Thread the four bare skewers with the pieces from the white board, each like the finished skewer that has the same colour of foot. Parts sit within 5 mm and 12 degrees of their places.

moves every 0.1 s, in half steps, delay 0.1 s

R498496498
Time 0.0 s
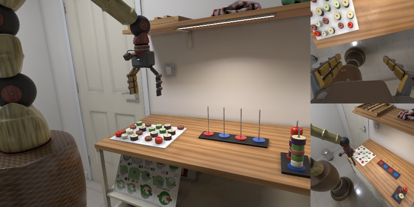C513 R488541480500600500577500437132e407416442

B502497500
B506489500
B511477500
B517466500
B522456500
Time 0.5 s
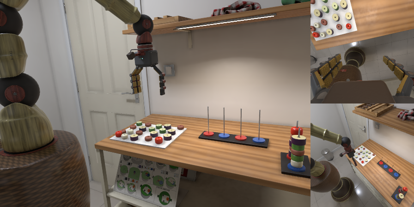C513 R493541479500600500577500437132e413416441

B526449501
B529444501
B530442500
B530442500
B528444501
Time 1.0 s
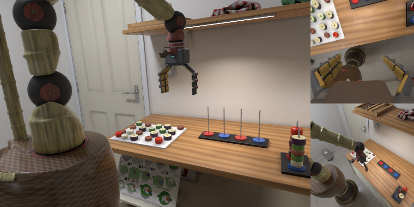C513 R525541472499600500577500437132e442416434

B526449501
B522456500
B518466500
R492496502 B512477500
B506488500
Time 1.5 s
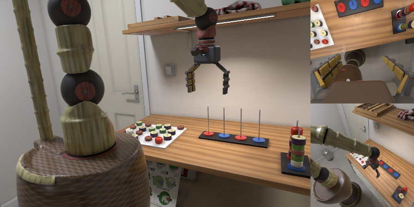C513 R551541466499600500577501437132e468416428

hold
hold
hold
hold
R490500510500502500460
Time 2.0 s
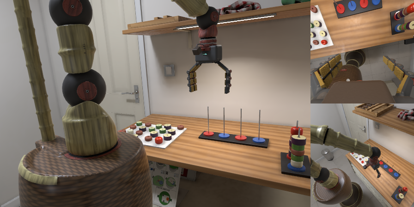C513 R552541466500600500578500437132e472416428

R471500527500504498460
R445500545502508498460
R429504560502512496500
R422512570504516496500
R420518572504518496460
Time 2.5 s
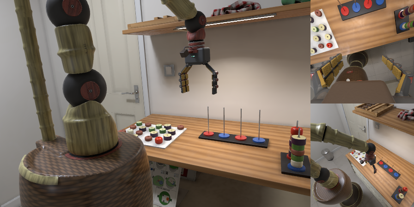C513 R541542477502600500573498431124e467415428

R422524572504518496460
R422528570504518498460
R424532570506520498460
R426534570506520496460
R424538568506522496462
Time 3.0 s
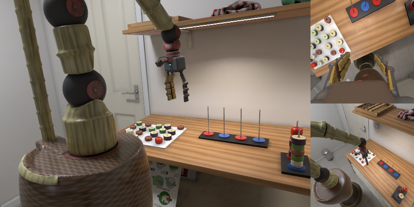C513 R521550497507600501559497419079e462416433

R424540566504522496500
R426540566504522496500
R426540568506522496500
R426540568506524496500
R426538566506524496500
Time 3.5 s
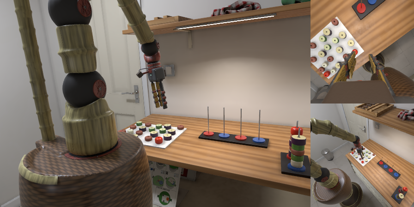C513 R501561515513599501541496409046e461419444

R426540566506522496500
R426538568506522496500
R428540568504522496500
R428540568504522496500
R428540568504522496500
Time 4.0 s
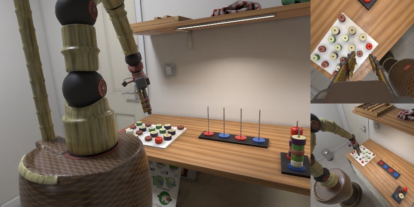C513 R482572534519598500521496402046e456426461

R426540566506522496500
R426538566506520496500
R426538566504518496500
R428542566504518498500
R432548562504516498500
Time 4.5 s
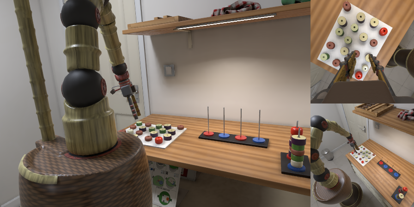C513 R463583552524597498503498400046e447438479

R441550554504514498500
R455550541504512498500
R475542523
R488532508502502500500
R498514500502502500500
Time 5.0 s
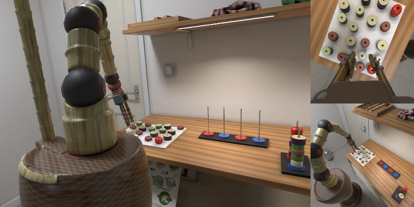C513 R451597564526597497492499400046e440451493

R500502498
hold
hold
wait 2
R502496496
R502494496
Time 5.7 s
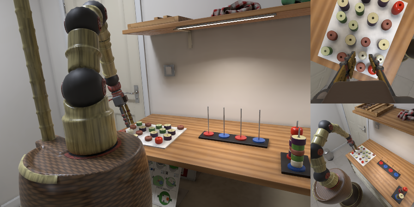C513 R451598564526597497491500400046e439453495

R502494496
hold
hold
hold
R502508496
R502522494
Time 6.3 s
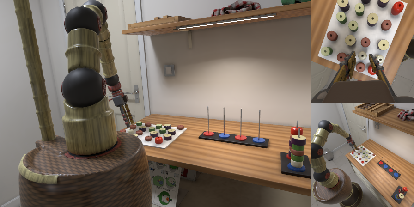C513 R451598564526597498491500400046e439453495

R502534494
R500540496502500500492
R500536496
R500524496
R500510498
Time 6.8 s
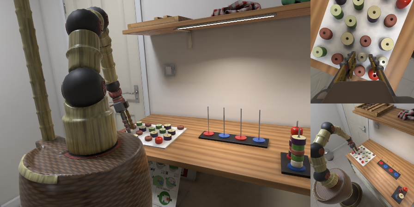C513 R451608564526597498491500400044e439458498

hold
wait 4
R500496498500500500497
hold
hold
hold
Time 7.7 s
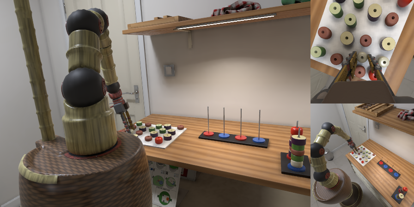C513 R451609564526597498491500400037e439459499

hold
hold
R502478496
R506458496
R528436489500498502500
R553430479500496500500
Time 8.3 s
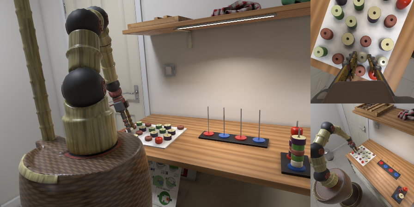C513 R451605564526597498491500400036e439457497

R579434474500492500500
R591446468500490500500
R597454468498490500500
R597458468498488498500
R599460467500488498500
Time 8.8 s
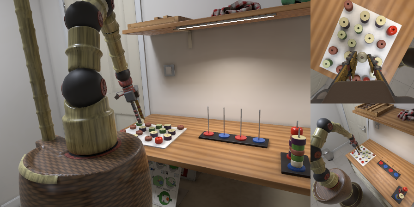C513 R471590557525597500498501400036e450444486

R599460465500486498500
R599460463500486498500
R599460465500486498500
R599460467498486498500
R599460467498486498500
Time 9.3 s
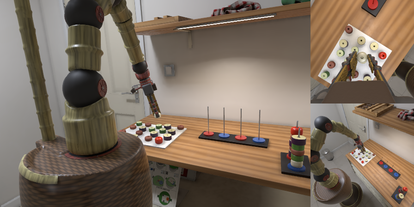C513 R497581548525597504511501401036e462437475

R599460465500484498500
R599460465500484498500
R599462465500484498500
R601464465500484500500
R603468465500484500500
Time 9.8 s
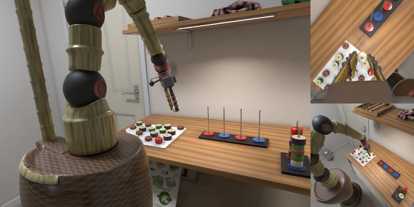C513 R523571540524597507525501403036e472432466

R603472465498484498500
R603476465498484498500
R603478465500484498500
R605482463500486498500
R603488461500486498500
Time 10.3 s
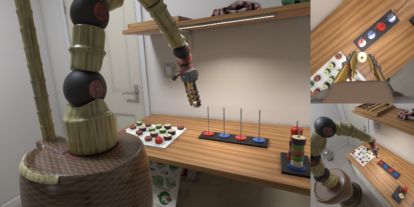C513 R551565531523597510539501408036e483431460

R605490463500484498500
R605494465500484498500
R605496465500486498500
R603496463500486498500
R603496463500486498500
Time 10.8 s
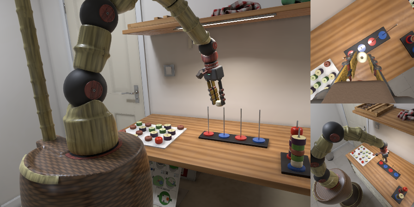C513 R578564522521597513552501414036e497435457

R603498463500488498500
R603496465500488498500
R601496465500490498500
R591496470500490498500
R579496474500492498500
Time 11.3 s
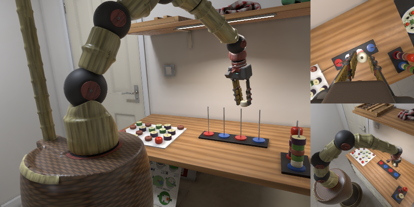C513 R606564512519597516561501421036e513444454

R558496481
R536494485500498498500
R514494494
R502494498
hold
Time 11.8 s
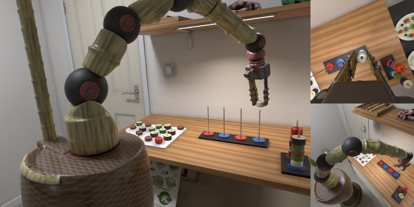C513 R621564507518597517565501424036e522451453

R496496500500500498500
hold
hold
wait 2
R494496500
hold
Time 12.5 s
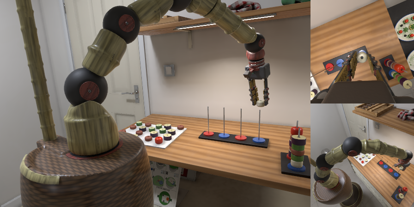C513 R621564508519597517565500424036e522450453

R494496500
hold
hold
R496508498
R494520498
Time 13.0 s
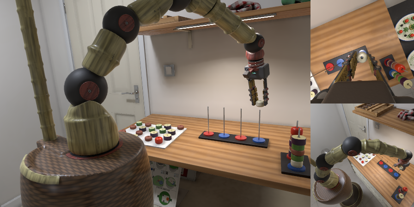C513 R620564508519597517565500424036e521450453

R494532498
R496538498
R496560498
R496582500
R498596502
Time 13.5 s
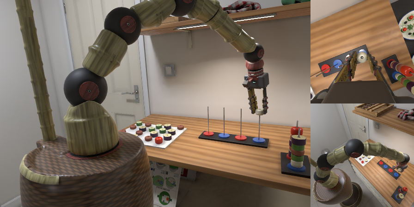C513 R619576507519597516565500424037e524455454

R496602500
R496596500
R496584500
R496562500
R496540500
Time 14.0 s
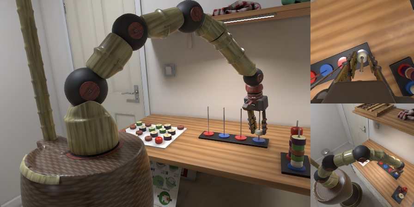C513 R620602507519597516565500424036e531468457

R496518500
R496506500500500500511
hold
hold
hold
hold
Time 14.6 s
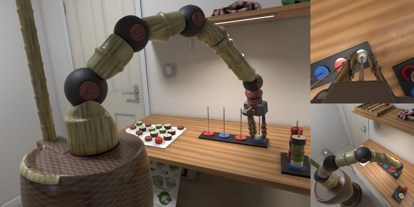C513 R620606507519597516565500424036e533472458

R498498500
hold
hold
hold
hold
R496476498
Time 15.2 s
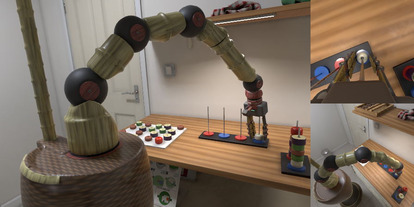C513 R619607507519597516565500424048e533473458

R496454498
R498424500
R496406498
R498390500
R498386500
